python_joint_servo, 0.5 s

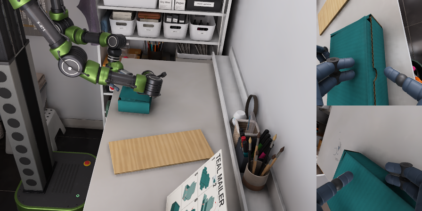R joints -2 22 57 74 -97 53, 578 -9 73, 12 64 -76, 48 -71 -52, 54, tips 0 -36 133, 12 35 134, -12 35 134. L joints -25 -6 103 20 -100 1, 434 -26 66, 43 -51 -75, -80 17 -58, 47, tips 0 33 130, 12 -32 130, -12 -31 131. Torso joints 826. Base. Camera 608 -1318 923, 0 81 -59, 100 3 5
right.servo_j([-0.037, 0.385, 0.987, 1.289, -1.702, 0.916])
right.gripper.move(0.054)
right.move_thumb(0.000, -0.036, 0.133)
right.move_index(0.012, 0.035, 0.134)
right.move_middle(-0.012, 0.035, 0.134)
left.servo_j([-0.436, -0.100, 1.801, 0.341, -1.741, 0.020])
left.gripper.move(0.047)
left.move_thumb(0.000, 0.033, 0.130)
left.move_index(0.012, -0.032, 0.130)
left.move_middle(-0.012, -0.031, 0.131)
torso.move(0.826)
base.move(0.000, 0.000, 0.000)

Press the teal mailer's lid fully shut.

right.servo_j([-0.037, 0.385, 0.986, 1.289, -1.702, 0.916])
left.servo_j([-0.441, -0.107, 1.755, 0.340, -1.688, 0.016])
left.gripper.move(0.046)
left.move_middle(-0.012, -0.028, 0.130)
